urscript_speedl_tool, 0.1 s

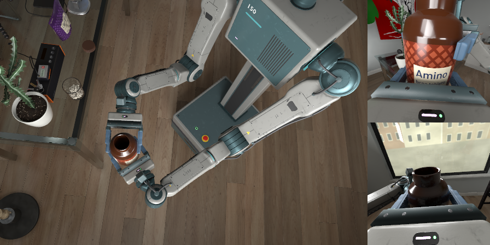R -102 894 192, -1 12 -99, -100 0 1, 89. L -110 965 215, -57 9 81, 82 0 58, 91. Camera 1987, 10 94 31, 99 -11 0

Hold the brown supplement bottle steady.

speedl(in_tool([0.000, 0.000, 0.000, 0.00, 0.00, 0.00]), a=5) # right
rq_move(71) # right
speedl(in_tool([0.009, 0.001, 0.000, 0.00, 0.00, 0.00]), a=5) # left
rq_move(68) # left
